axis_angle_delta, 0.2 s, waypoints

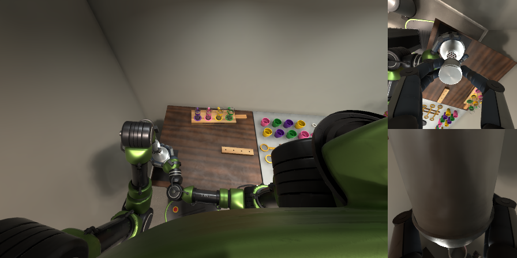R 416 97 178, 85 52 0, -52 85 0, 57, tips 0 -38 145, 12 40 146, -12 32 146. L 390 82 303, 0 -1 -100, 100 0 0, 28, tips 0 22 144, 12 -23 146, -12 -24 146. Base. Head -15 60. Camera 96 -18 885, 48 -13 -87, -27 -96 0

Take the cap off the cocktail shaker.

right position: -0.1 -0.1 -0.2; gripper: 3.9; thumb: 0.0 1.6 -0.3; index: 0.0 -1.7 -0.2; middle: 0.0 -0.7 -0.1
left position: 0.0 0.0 0.5; rotation: 0.32 0.94 -0.08 0.2; gripper: 1.4; thumb: 0.0 -3.8 -2.2; index: 0.0 3.2 -1.4; middle: 0.0 3.6 -1.7
base: 0.0 0.0 0.0
